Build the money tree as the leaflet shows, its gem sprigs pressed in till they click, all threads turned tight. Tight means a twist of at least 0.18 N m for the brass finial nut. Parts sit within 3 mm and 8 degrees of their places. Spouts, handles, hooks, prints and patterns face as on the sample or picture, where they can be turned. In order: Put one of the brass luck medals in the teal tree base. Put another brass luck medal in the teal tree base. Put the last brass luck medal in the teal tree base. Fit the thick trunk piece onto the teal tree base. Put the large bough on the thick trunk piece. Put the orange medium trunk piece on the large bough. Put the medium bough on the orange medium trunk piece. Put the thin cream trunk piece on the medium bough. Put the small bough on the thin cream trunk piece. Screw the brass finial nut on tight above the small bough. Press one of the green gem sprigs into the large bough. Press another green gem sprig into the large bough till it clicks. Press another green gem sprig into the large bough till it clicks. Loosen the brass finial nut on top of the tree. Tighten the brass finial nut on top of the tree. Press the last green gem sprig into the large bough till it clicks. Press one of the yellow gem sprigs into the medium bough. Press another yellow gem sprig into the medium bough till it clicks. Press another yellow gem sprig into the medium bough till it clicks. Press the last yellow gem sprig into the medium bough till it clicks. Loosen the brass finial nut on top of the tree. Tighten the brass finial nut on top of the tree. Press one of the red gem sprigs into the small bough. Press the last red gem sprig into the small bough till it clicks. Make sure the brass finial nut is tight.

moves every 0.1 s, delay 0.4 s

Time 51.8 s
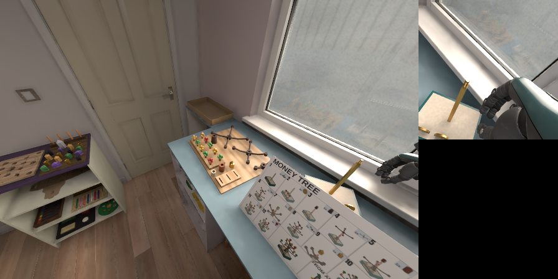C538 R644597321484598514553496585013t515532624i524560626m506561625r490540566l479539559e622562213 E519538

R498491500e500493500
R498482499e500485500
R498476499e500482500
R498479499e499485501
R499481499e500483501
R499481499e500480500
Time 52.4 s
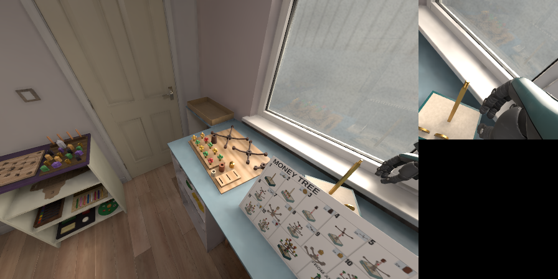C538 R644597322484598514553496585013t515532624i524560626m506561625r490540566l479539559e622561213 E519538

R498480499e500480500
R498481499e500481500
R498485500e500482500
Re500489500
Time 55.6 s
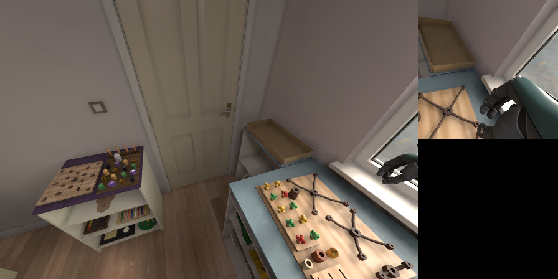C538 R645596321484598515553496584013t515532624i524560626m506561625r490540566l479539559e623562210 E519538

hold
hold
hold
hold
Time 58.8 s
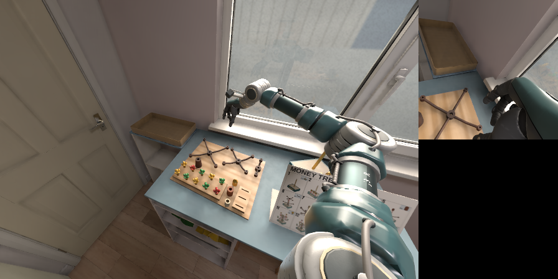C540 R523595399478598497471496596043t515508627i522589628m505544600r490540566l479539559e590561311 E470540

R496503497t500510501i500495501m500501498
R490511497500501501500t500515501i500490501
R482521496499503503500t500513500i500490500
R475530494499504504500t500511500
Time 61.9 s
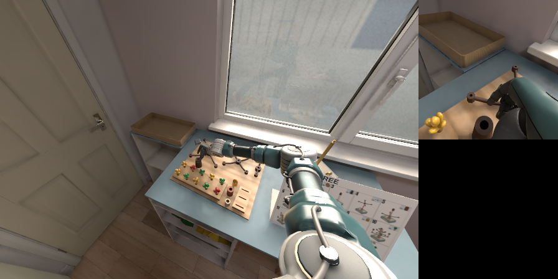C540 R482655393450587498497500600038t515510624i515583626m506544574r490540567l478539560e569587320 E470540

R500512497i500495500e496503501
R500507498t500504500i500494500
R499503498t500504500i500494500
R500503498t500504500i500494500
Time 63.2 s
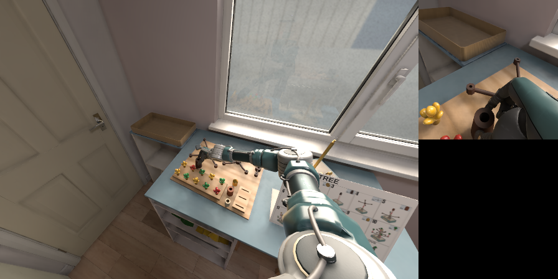C540 R482662393450586499497500600019t515522625i515568626m506543574r490540566l478539560e568590320 E470540

R543470493500517500500t502519495i502482494m500500497r500500497l501500498
R544473493500518500500m500500497r500500497l500500498
R542476493500518500500
R541478494500518500500m500500497r500501497l500500498e522481487
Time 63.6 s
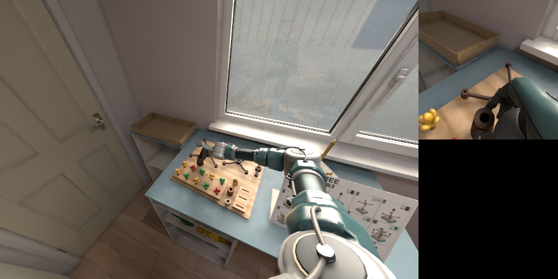C540 R487655392450587503505499600018t515523624i516567625m506544571r490540563l479539557e574587318 E470540

R541480494500518500500e519481488
R540480494500518500500m500500497r500501498l500501498
R540481493500518500500
R539481494500518499500
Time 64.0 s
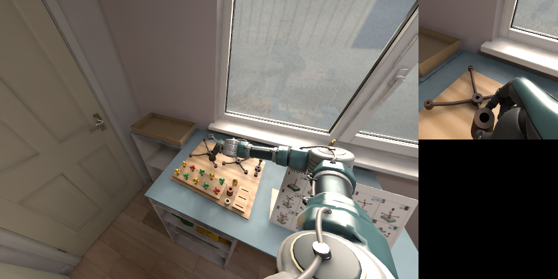C540 R506643390453587516532499595017t515523624i516567625m506544567r490540560l479539554e586580311 E470540

R538483494500518499500m500501498r500501499l500501499
R537483494500518500500
R538483494500518500500
R537483494500518500500r499501499l500501499
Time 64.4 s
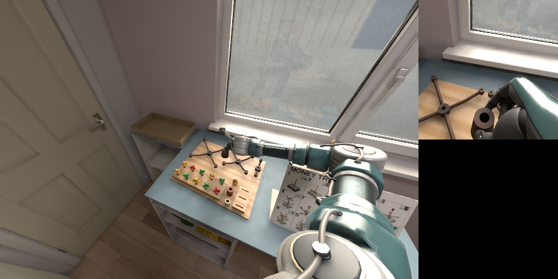C540 R525635389459586529556499583017t515523624i516567625m506544564r490541557l479540552e595572305 E470540

R537483494500518499500
R536483495500518499500
R536484495500518500500
R536484494500519500500
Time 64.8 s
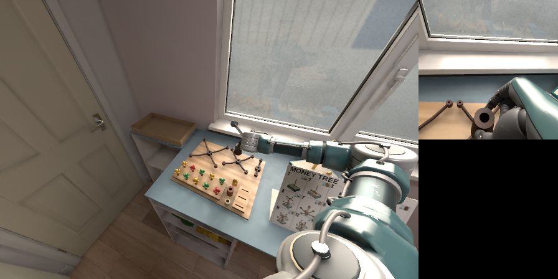C540 R542628387468587539577499564018t515523624i516567625m506545562r490542556l478541551e600567300 E470540

R536483494500519499500
R537483495500518499500
R536484495500518500500
R536484495501518500500
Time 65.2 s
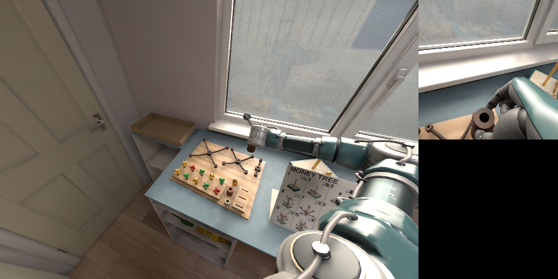C540 R556622386478587545590499544018t515523624i516567625m506545562r490542556l478542551e603562296 E470540

R537483495501518500500
R537483495500518499500
R537483495500519499500
R537484495500519500500
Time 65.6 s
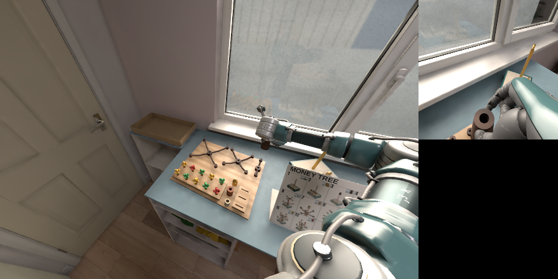C540 R575615384493587549599499514018t515523624i516566625m506545562r490542556l478542551e605559293 E470540

R539484495500518500500
R540483495500518499500
R540484494500518499500
R540484494500518500500
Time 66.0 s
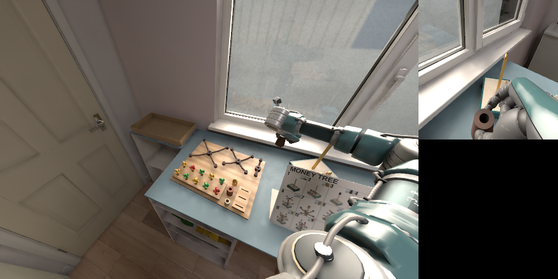C540 R592608382507587549599499487018t515523624i516566625m506545562r490542556l478542551e606557292 E470540

R542484495500518500500
R544484495501518499500
R545485495501518499500
R544486494500517499500
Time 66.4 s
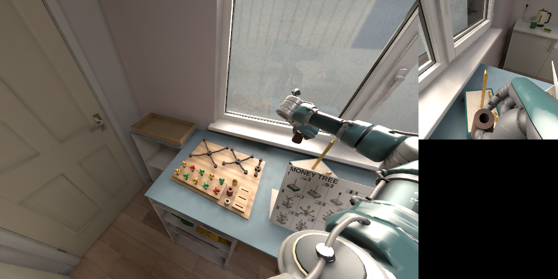C540 R610601381520587545592499460018t515523624i516566625m506545562r490542556l478542551e606556291 E470540

R541489495500515499500
R538493495500514499500
R528502495500511499500
R517508496500507499500
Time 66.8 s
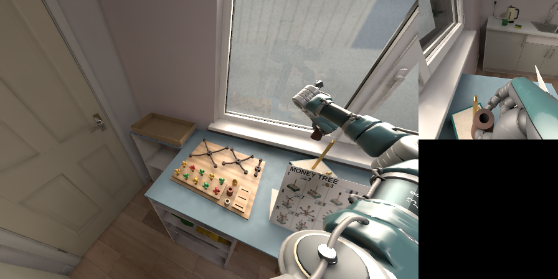C540 R630595379531587538578500437018t515523624i516566625m506545562r490542556l478542551e604558294 E470540

R508506497
hold
R499499496501500499500
R499499497
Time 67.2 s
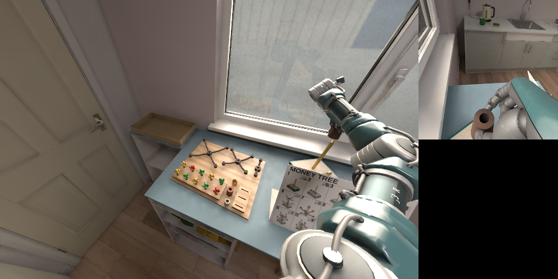C540 R647593377538587530563499422018t515523624i516566625m506545562r490542556l478542551e600562300 E470540

hold
hold
R499500498
R500502497501500501500
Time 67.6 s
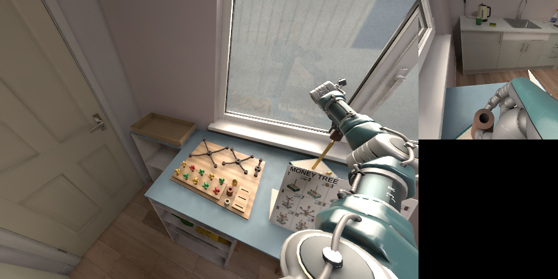C540 R649595377540587530561499421018t515523624i516566625m506545562r490542556l478542551e599563301 E470540

R500505497
R500507497t503519495i501483495r500501500
R499509497
R499511497
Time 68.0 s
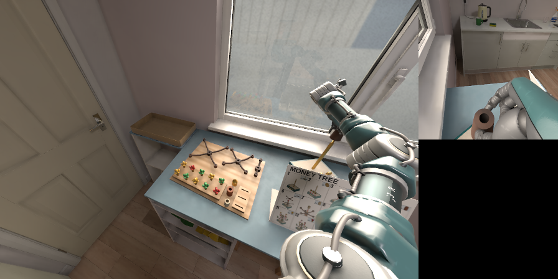C540 R649595377540587530561499421018t515523624i516566625m506545562r490542556l478542551e599563301 E470540

R499513497
R499516497
R499526497
R499536498
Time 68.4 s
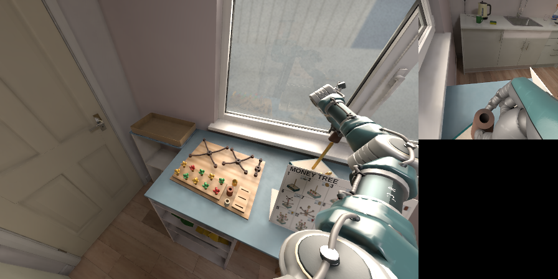C540 R649599377539587530561500421017t516523624i515567625m506545562r490543556l478542551e599563300 E470540

R499541498e494509507
R499542498t501518496i503483495
R499541498
R499542498
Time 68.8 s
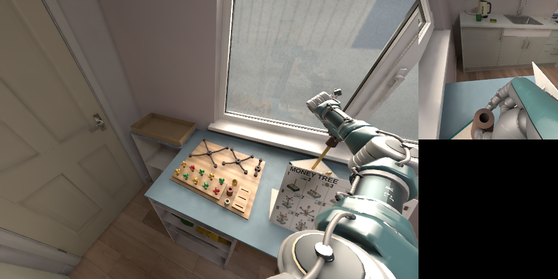C540 R649605377539587530561500421017t516523624i515567625m506545562r490543556l478542550e600564300 E470540

R499541498
R499541498
R499541497
R499539497t501517496
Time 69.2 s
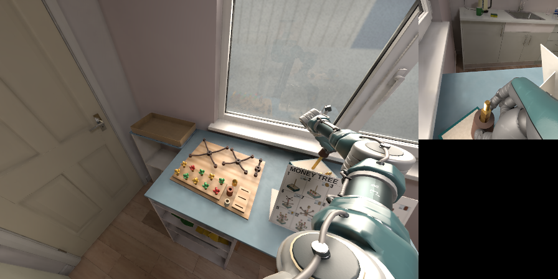C540 R649626377539587530561500421017t516523624i515567625m506545562r490543556l478542550e597569303 E470540

R499527497
R498513497
R499503497
R499500497
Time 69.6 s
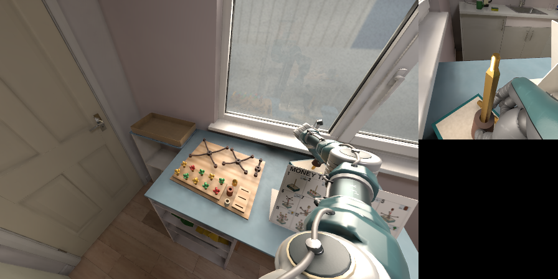C540 R649645377539587530561500420017t515523624i515567625m506545562r490543556l478542550e591578307 E470540

hold
hold
R498499497t501508498i501492498
R498497497t500499500i500499500
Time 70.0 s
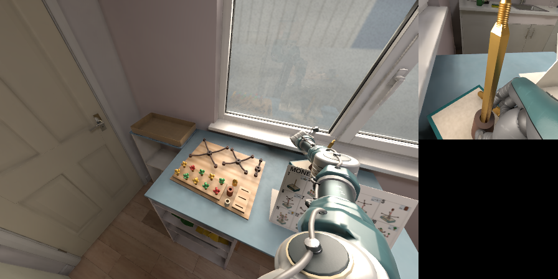C540 R650653377539587530561500420017t515523624i515567625m506545562r490543556l478542550e587584309 E470540

R496494496i500501500
R493490494t500499500i500502500
R489488490t500498500i500502500
R483491487501499500500t500497500i500502500
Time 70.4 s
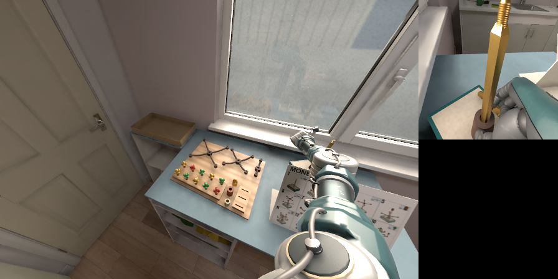C540 R650653377539587530561500420018t515523624i515567625m506545562r490543556l478542550e587584310 E470540

R474494492501497500500t500492500i500509500m500499504r500498504l501499503
R466496499500494500500t500491500i500511500m500499506r500499504l500499503
R458498505499489500500t500493500r500498507l501498506
R453498509500485500500t500497500m500500506r500500504l500499503
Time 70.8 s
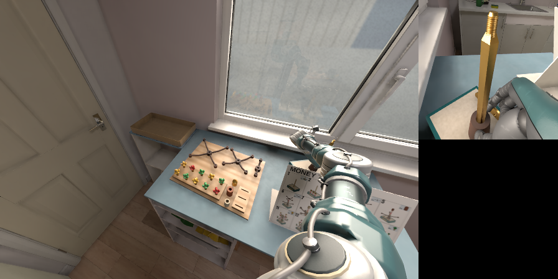C540 R647650375539587530561500421021t515521624i515569626m506545562r490543556l478542550e592580305 E470540

R450498510500484500500m500500506r500500504
R450498511500483501500r500500502l500500502e498498504
R452499512500482501500m500500503r500500502
R455498512500481500500
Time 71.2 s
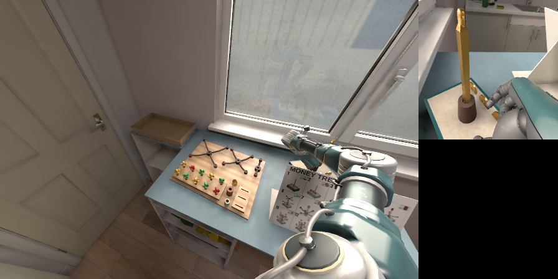C540 R633649375536587534568500427034t515513624i515580626m506544568r490542560l478541554e597574302 E470540

R456499511500482500500r500500501l501500502
R457499511500482500500r500499501
R457499511500482500500
R458499512500482500500r500499501l500499501
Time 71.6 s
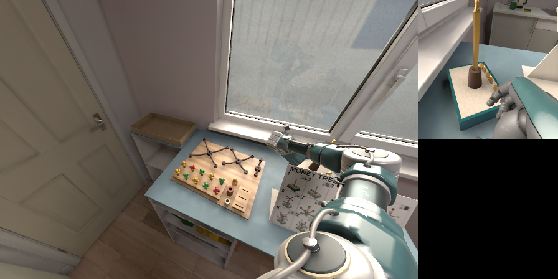C540 R611648381527587542585500447035t515512624i515581626m506544573r490541564l478540557e597573302 E470540

R459499512500482500500
R459499511500482501500
R460499511500482501500
R460499511500481500500
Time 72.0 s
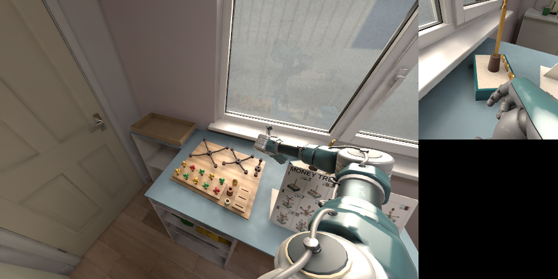C540 R594647386516587547595500469035t515512624i515581626m506543574r490541565l479540559e596575304 E470540

R460499512500481500500
R460499512500482500500
R459500512500482500500
R459500512500482500500e489505508
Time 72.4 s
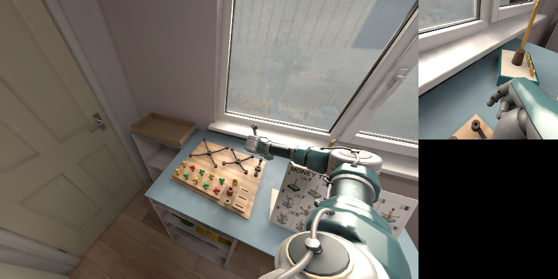C540 R574647393501587550600500499035t515512624i515581626m506543574r490540566l478539560e593577306 E470540

R460500512501482500500e488504509
R459500512501482500500
R459502513500482500500
R458502514500482501500
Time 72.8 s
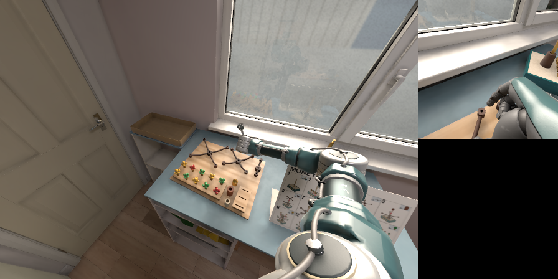C540 R556647398487587548596500526035t515512624i515581626m506543574r490540566l478539560e589581309 E470540

R456503513500482501500
R455504513500482500500
R454507514500482500500
R453510514500482500500e471509513
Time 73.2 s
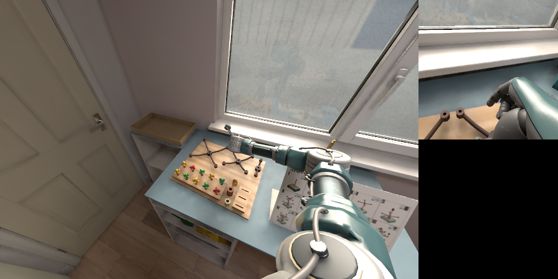C540 R538648405475587543586499552035t515512624i515581626m506543574r490540566l478539560e583584313 E470540

R454515514501483500500e468509513
R459520513501484500500
R472523508500488500500
R487521503500493500500
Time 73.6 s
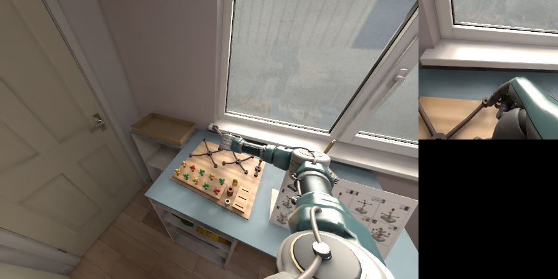C540 R518650411464587534568500573035t515512624i515581626m506543574r490540566l478539560e574588317 E470540

R497513499500497500500
hold
hold
hold
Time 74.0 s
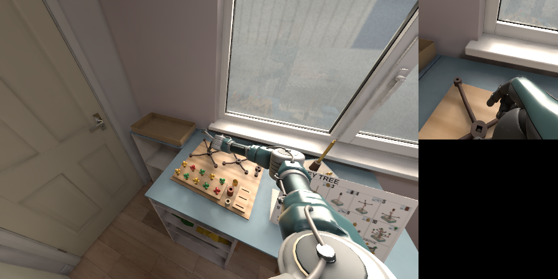C540 R501658417457587525550499587035t515512624i515581626m506543574r490540566l478539560e561592321 E470540

R500504498t500503500i500497500
R500508498t500505500i500495500
R499511498
R499512498501500501500t500504500i500494500
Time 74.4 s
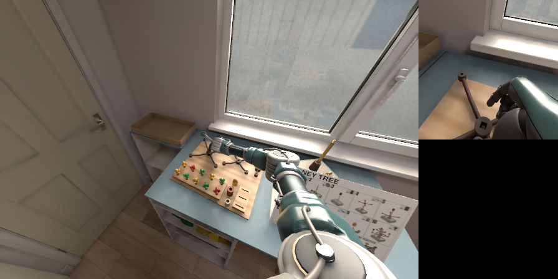C540 R500662417457587524547499588035t515512624i515581626m506543574r490540566l478539560e559594322 E470540

R500511498t500504500i500494500
R501508498500500500500t500504500i500494500
R499504498t500504500i500494500
R499502498t500504500i500494500
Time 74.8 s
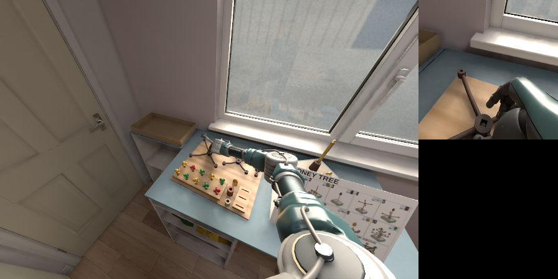C540 R500665417457587524547499588029t515516624i515577626m506543574r490540566l478539560e558596321 E470540

Rt500504500i500498500
Rt500504500
Rt500505500
Rt500501500i500497499
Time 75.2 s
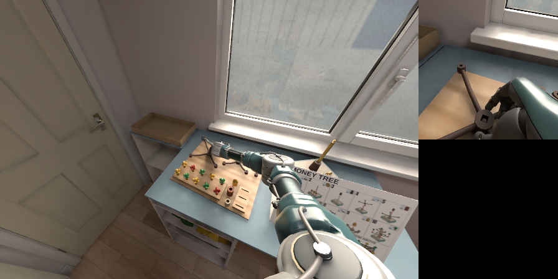C540 R500669417456587524547499588023t515520624i515571626m507543574r490540566l478539560e556598321 E470540

R500499498t501505499i501490498r500500499l501500499
Rt501512497i502483496m500500497r500500497l501500498
Rt502520494i503477493l501500497
Rt501521494i503477493m500500497r500500497
R499497498t502521494m500500497r500500497l501500497
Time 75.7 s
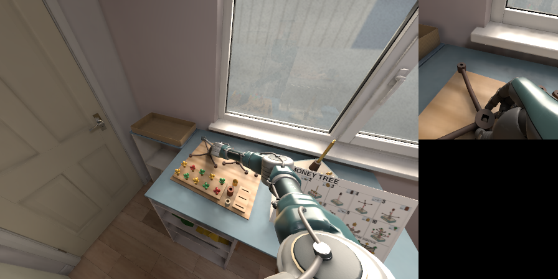C540 R499670417456587524547499588018t515524625i515570626m507543574r490540566l478539560e556598321 E470540

R500490498i504477493m500500497r500500497
R500481498t502521494m500500497r500500497l501501498
R503473497500501500500m500500497r500500497l500500498
R509470495500502500500e517485501
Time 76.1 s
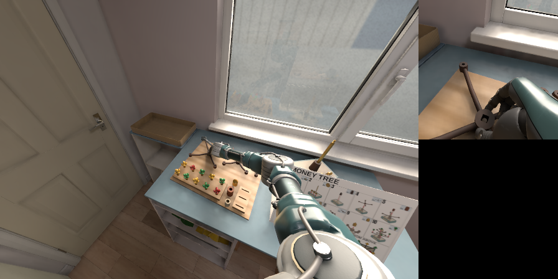C540 R500670417456587524547499588015t515525624i515568625m507544571r490540563l479539557e556598320 E470540

R523469492500504500500m500500497r500501497l500500498e527482497
R535469489500506500500e534481493
R543471487500507501500e537481489
R544473486500508501500m500501498r500501499l500501499e535481487
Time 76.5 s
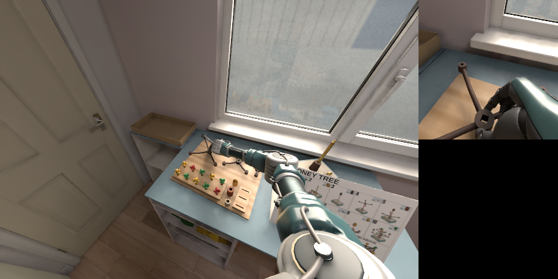C540 R500663417456587525548499588015t515525624i516567626m507544568r490540560l479539554e560595321 E470540

R545475486500508500500
R545476486500508500500
R545477486500508500500r499501499l500501499
R546477486500509500500
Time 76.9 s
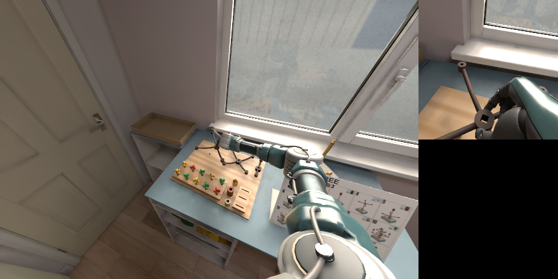C540 R514650413458586528555499584015t515525624i516567626m507544565r490541557l479539552e574587318 E470540

R546478486500509500500
R546478486500509500500
R546478486500509500500
R546479485500509500500
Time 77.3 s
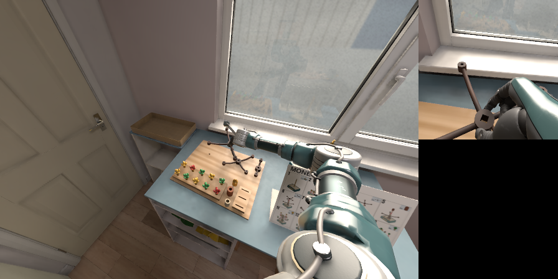C540 R534640407462586533565499576016t515525624i516567626m507545563r490541557l478541551e588578310 E470540

R547479485500509499500
R547479486499509499500
R546479486500510500500
R546479486500510500500
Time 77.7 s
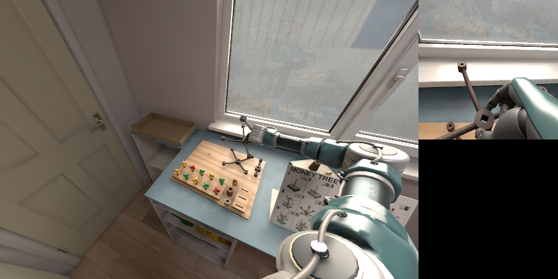C540 R554631402467586538575499566016t515525624i516567626m507545563r490542556l478541551e599568301 E470540

R547479485500509500500
R547479485500509500500e509484480
R547480485500510500500
R547480485500510500500
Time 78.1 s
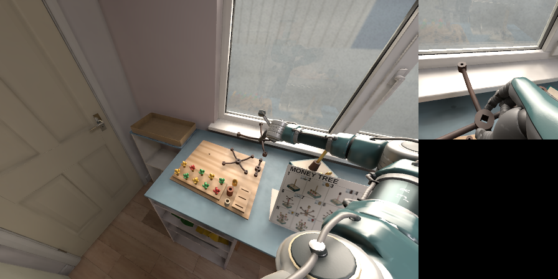C540 R575622397473586542584499555016t515525624i516567626m507545563r490542556l478541551e606557292 E470540

R547480485500509499500
R547480485500508499500
R547481485500509500500
R547482485500509500500
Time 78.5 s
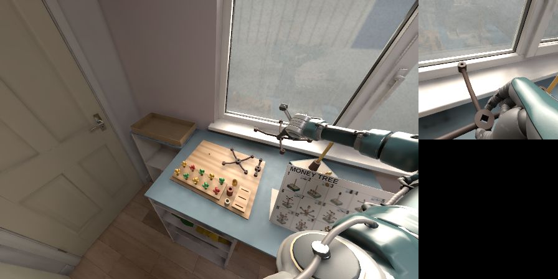C540 R596614391479586546591500542016t515525624i516567626m507545563r490542556l478541551e610549282 E470540

R547483486500508500500
R548484486500508499500
R548487485500508499500
R545491486500507500500
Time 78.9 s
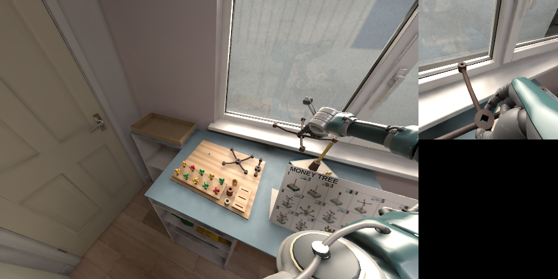C540 R617606385485586548595500530016t515525624i516567626m507545563r490542556l478541551e612543274 E470540

R533500489500505500500
R520507493500503499500t503522494r500501500l500501500
R508507497
hold
